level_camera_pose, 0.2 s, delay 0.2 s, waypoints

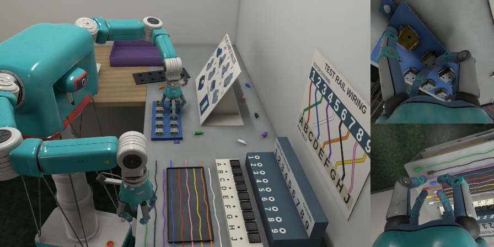R -112 703 581, -1 100 1, 83 0 56, 33, tips 0 -23 123, 22 0 123, 0 23 123, -23 0 123. L -43 840 1296, 0 100 0, 100 0 9, 24, tips 0 19 111, 80 0 119, 0 -18 111, -79 0 120. Base. Camera 870, 1 58 82, 100 -2 0
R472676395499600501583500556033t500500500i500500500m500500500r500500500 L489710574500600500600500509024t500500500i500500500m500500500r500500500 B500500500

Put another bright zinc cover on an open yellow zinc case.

R472676395500600501582500557033r501500499 L489711574500600499600500509010t500496498i499500500m500506497 B499500500
